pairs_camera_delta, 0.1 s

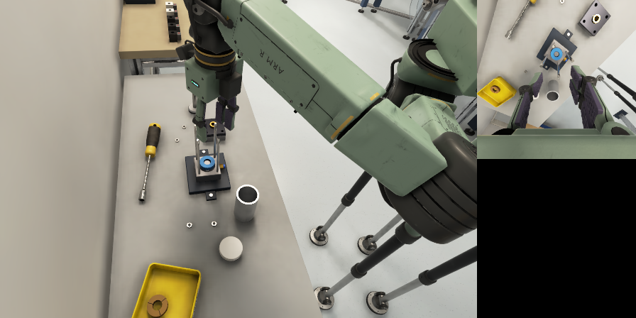R -49 -66 559, -8 62 78, 68 -54 50, 50. Base. Camera 584, 8 -62 -78

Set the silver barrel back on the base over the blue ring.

position x=+17 y=+9 z=-17 rotation rx=+0.8 ry=-6.3 rz=-7.8 grip=+12 | base forward=+0 left=+0 turn_left=+0.0
